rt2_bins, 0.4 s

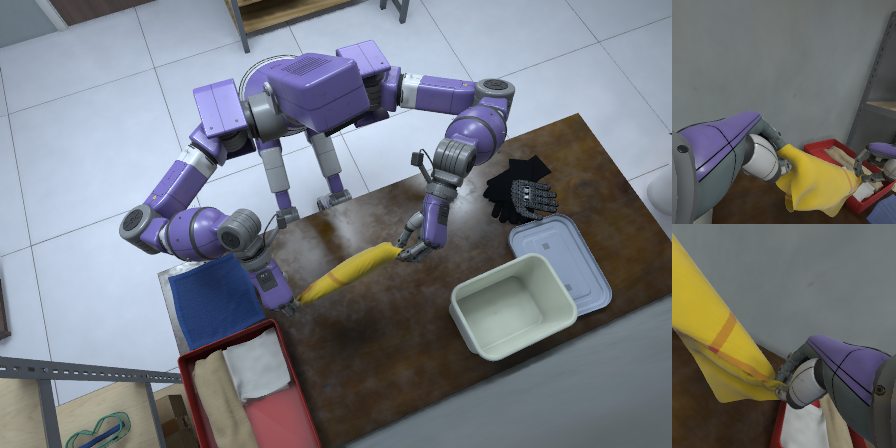R 556 -166 204, 17 15 -97, 98 6 18, 0, tips 16 43 122, 23 58 125, 6 56 124, -10 43 56. L 553 84 316, 10 -69 -71, -97 8 -21, 0, tips 15 -45 122, 24 -57 125, 6 -51 123, -10 -43 56. Base. Camera 768 -129 1200, -33 11 -94, 33 94 0

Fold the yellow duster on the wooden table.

0 127 139 109 137 128 127 254 128 128 128 128 128 128 128 128 128 128 128 128 129 113 151 152 105 142 255 128 128 128 128 128 128 128 128 128 128 128 128 128 128 128
